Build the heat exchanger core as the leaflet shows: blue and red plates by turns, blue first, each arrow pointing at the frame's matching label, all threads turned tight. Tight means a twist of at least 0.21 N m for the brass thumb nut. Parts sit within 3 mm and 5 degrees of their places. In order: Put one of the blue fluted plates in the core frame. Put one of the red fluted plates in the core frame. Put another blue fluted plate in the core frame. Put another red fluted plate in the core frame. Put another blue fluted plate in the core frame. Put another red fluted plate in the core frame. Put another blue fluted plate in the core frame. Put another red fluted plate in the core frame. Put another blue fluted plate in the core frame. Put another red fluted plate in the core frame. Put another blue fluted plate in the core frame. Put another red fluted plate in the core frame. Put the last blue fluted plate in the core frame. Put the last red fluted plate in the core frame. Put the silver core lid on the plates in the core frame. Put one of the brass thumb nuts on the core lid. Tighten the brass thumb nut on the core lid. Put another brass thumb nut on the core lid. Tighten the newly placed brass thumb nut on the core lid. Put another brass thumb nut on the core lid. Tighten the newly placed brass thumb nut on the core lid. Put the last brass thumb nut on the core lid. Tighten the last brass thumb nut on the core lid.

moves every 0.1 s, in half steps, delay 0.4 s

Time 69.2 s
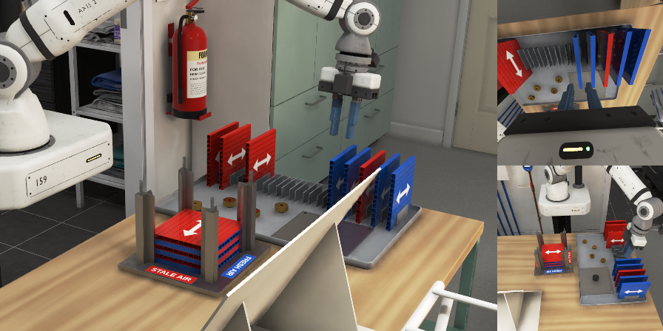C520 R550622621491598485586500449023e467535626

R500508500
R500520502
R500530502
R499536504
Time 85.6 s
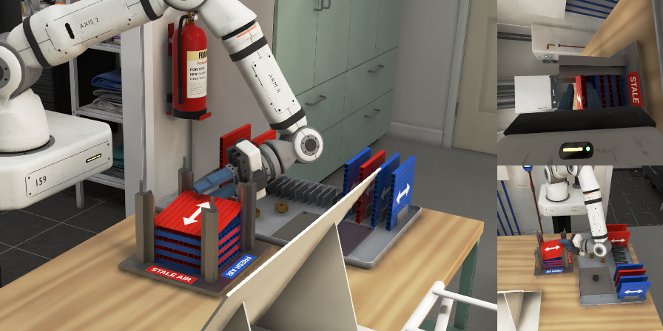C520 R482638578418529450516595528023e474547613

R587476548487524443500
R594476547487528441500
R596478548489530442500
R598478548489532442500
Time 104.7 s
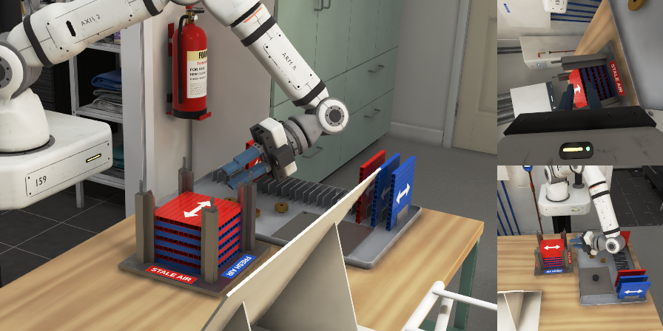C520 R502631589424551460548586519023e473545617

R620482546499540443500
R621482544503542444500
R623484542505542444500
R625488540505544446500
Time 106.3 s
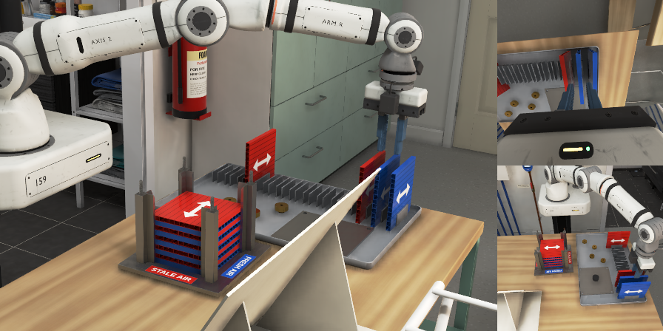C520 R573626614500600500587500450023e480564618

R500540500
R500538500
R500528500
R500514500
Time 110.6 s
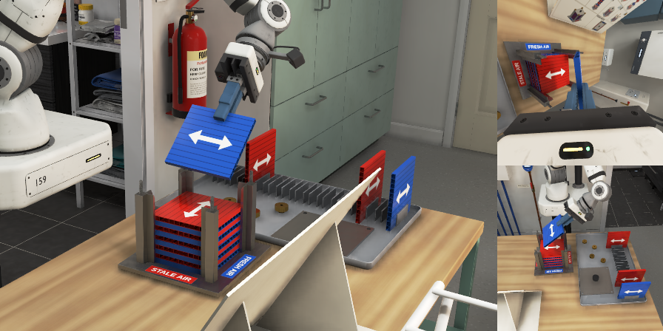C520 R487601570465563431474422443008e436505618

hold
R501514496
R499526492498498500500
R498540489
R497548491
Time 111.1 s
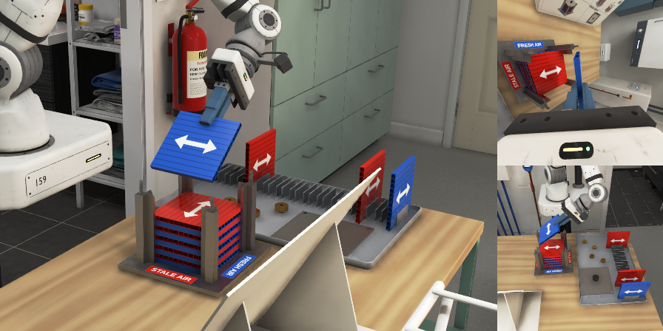C520 R485602570463562430471421445008e436505618

R497556495500500498500
R498558498
R498548498
R498536498500500500523
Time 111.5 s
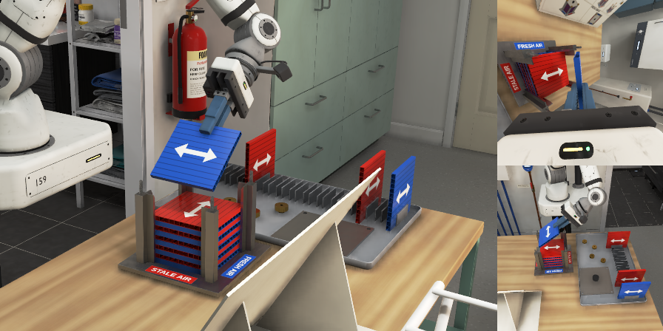C520 R485608568464561429472421446008e440508617

R498518498
hold
R500500500
hold
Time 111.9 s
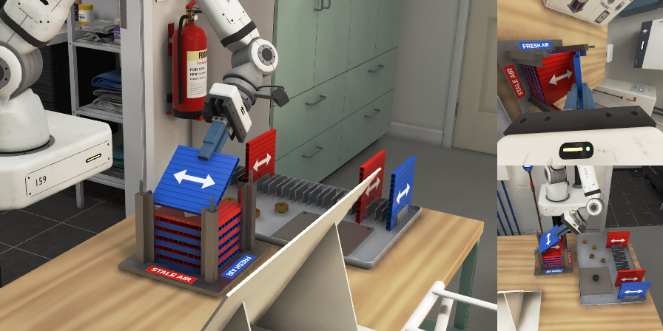C520 R484619568464561429471421446008e446512616

hold
R500502502
R501514504
R503528507
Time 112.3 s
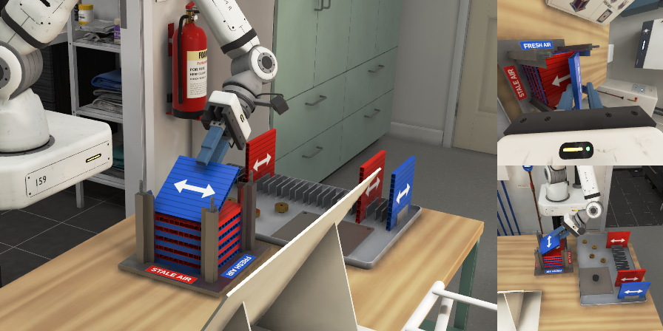C520 R484621567465561429471421446031e447513616

R505536509
R505536509
R503530507
R501526504
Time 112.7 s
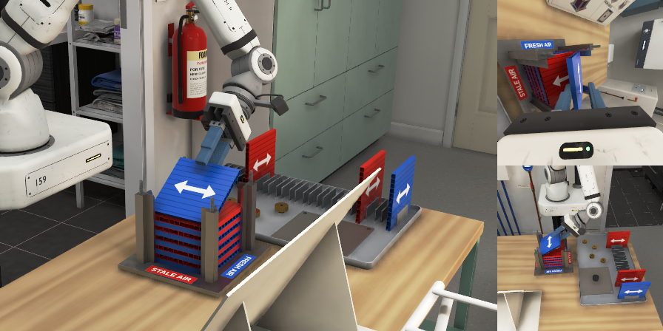C520 R485624568465561429471421446031e449514616

R500520502
R500512502
R504506511
R509502518
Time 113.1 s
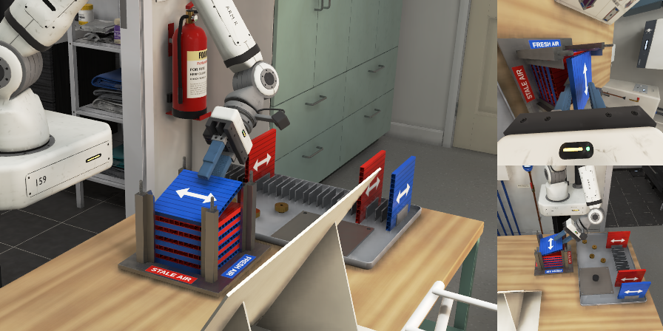C520 R485630570464561429471421446031e453518616

R511506522
R509510518
R509508518
R508504515
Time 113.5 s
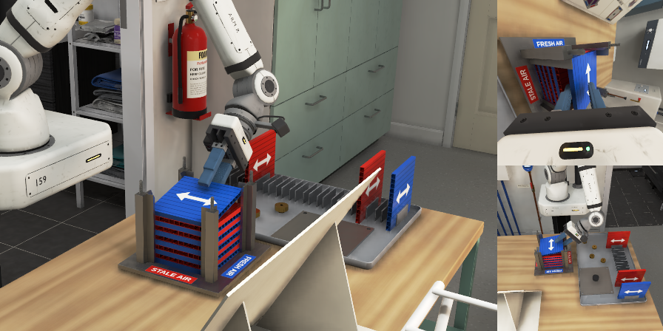C520 R486632571465561429471421446031e454520617

R505500509
hold
hold
hold
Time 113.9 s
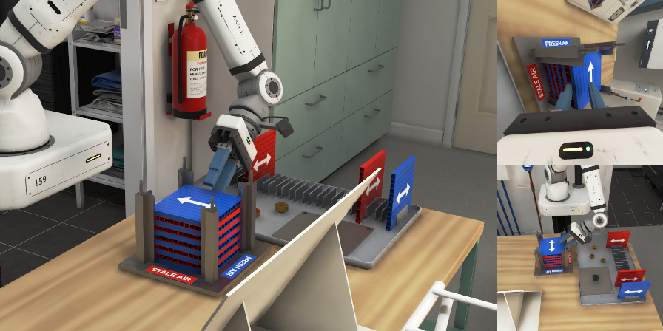C520 R488634575465561429471421446031e456521619

R503490509
R509480520500502498492
R517472545498512486500
R523470573495526471500
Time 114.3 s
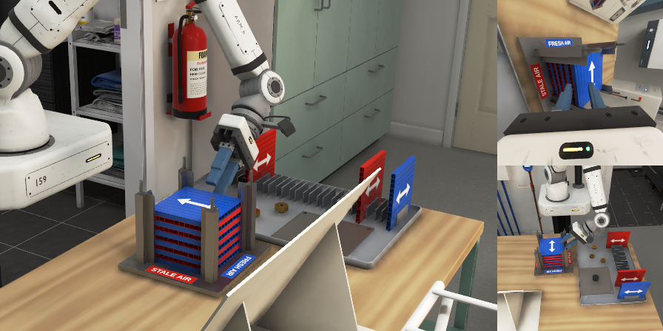C520 R488634576465561429471421446031e456521620

R529474596491544456500
R531480610488556445500
R532484617489560442500
R530484618489562442500
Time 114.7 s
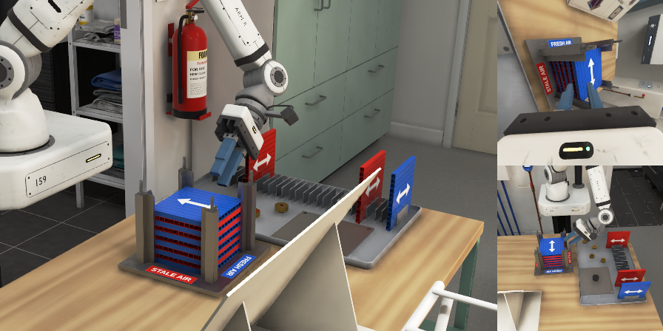C520 R492629584465564432458424450023e454519624

R530484618491564444500
R532486617491566444500
R534488617492568446500
R532490615494566448500
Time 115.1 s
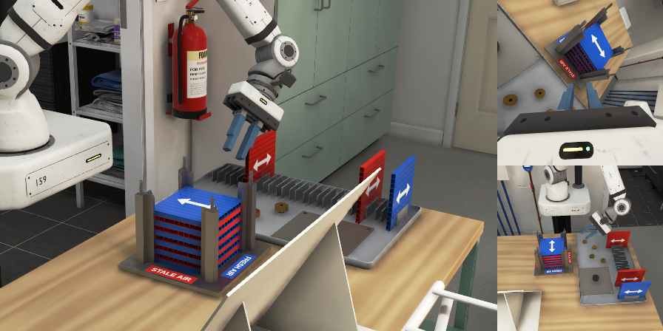C520 R498625608466573441418447481023e452517633

R528496602495560455500
R523506583496550463500
R516516553498532477500
R508522526500516488500
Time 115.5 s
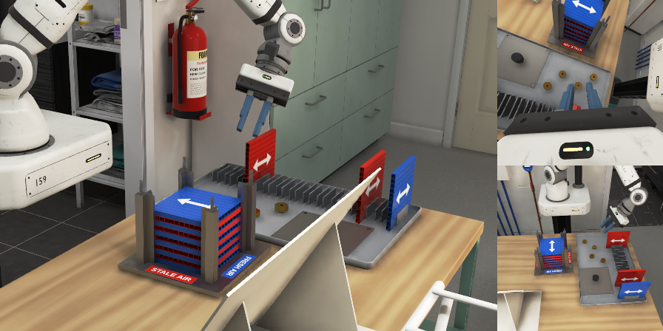C520 R504622632471582451405482526023e450518641

R503514507
R500504502
R500500500500500500500
R500500500
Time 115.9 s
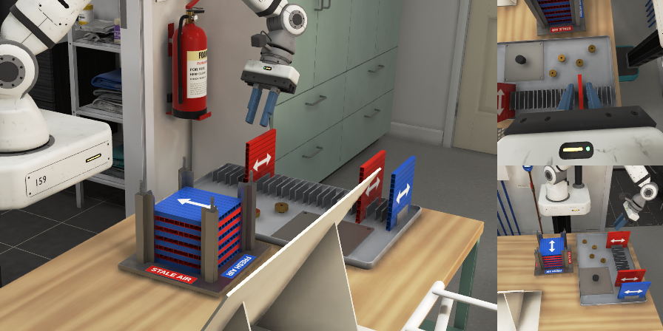C520 R508625644475586456413500550023e451520646

R500502498
R498510498
R499522496
R499536496498498500500
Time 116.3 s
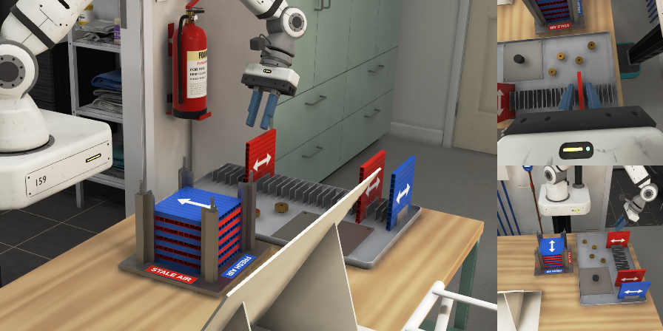C520 R508625645475587457414500550023e451520646

R498542498
R498540500
R500530500
R500516500
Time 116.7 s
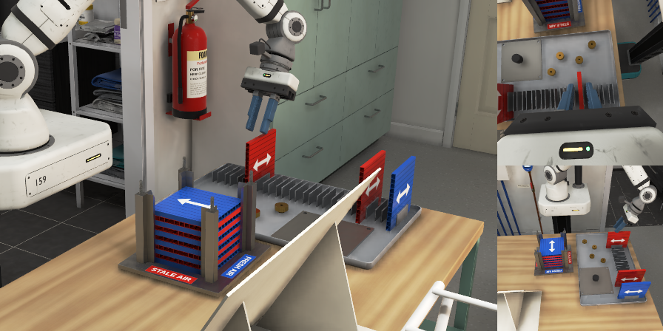C520 R508629644475586456413500550023e453522646

hold
hold
R498500500500500498484
hold
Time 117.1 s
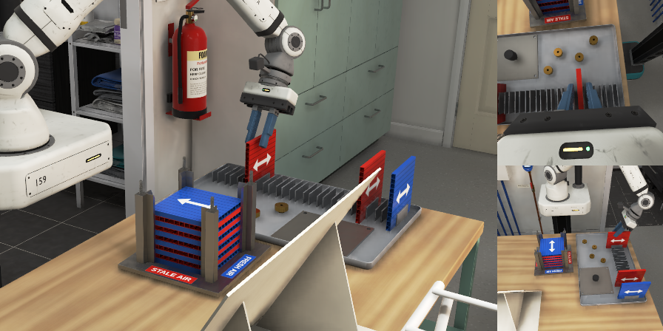C520 R508636644475586456413501549023e455525647

R500500500
hold
hold
hold
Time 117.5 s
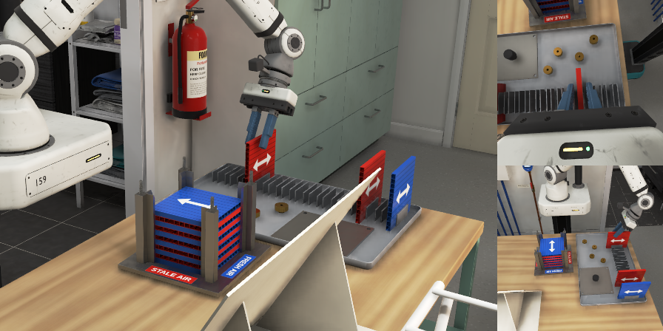C520 R507636644476586456413501549021e455524647

hold
R500500500500500500497
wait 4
R500484500
R500466498
R498440489501500504500
R492422472503500509500
